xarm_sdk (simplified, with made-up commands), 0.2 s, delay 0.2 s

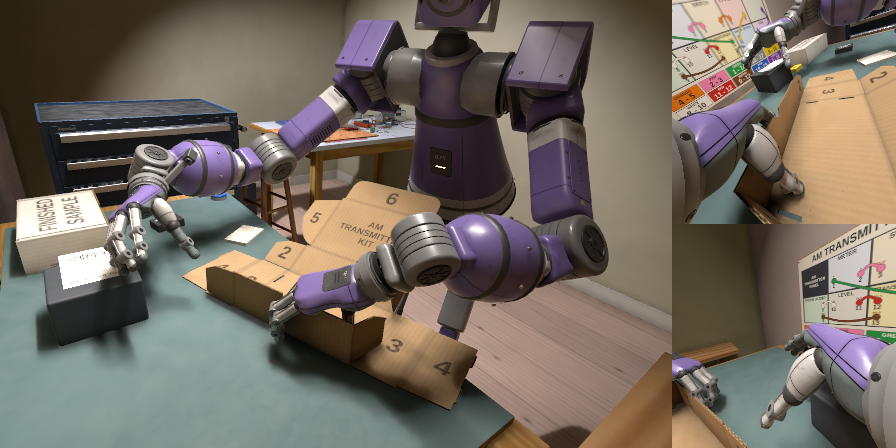R 648 -164 127, 4 77 -64, 88 27 39, 96, tips 15 -12 123, 21 106 124, 4 106 125, -13 107 121. L 545 37 37, -10 -25 -96, -58 80 -15, 85, tips 14 3 125, 21 -97 126, 4 -96 125, -13 -94 122. Base. Camera 917 334 419, -74 -53 -41, -60 80 5
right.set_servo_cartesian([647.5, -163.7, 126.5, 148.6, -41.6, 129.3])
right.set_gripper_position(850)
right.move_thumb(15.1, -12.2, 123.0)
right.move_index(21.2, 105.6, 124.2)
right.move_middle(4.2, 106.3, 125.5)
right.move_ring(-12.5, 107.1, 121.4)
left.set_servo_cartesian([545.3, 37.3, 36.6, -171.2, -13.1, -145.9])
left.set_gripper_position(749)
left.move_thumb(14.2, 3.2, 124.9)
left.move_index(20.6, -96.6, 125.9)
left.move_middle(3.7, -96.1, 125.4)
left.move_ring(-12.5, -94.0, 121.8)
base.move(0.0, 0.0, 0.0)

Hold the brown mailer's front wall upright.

right.set_servo_cartesian([648.2, -162.4, 124.1, 148.7, -41.6, 129.3])
right.move_thumb(15.1, -11.8, 123.2)
right.move_index(21.1, 105.7, 124.6)
right.move_ring(-12.8, 106.9, 121.6)
left.set_servo_cartesian([542.2, 36.2, 23.1, -169.8, -13.6, -146.2])
left.set_gripper_position(739)
left.move_thumb(15.2, 2.2, 124.8)
left.move_index(21.1, -96.3, 125.6)
left.move_middle(3.7, -96.4, 125.3)
left.move_ring(-12.5, -92.0, 121.8)
base.move(0.0, 0.1, 0.0)
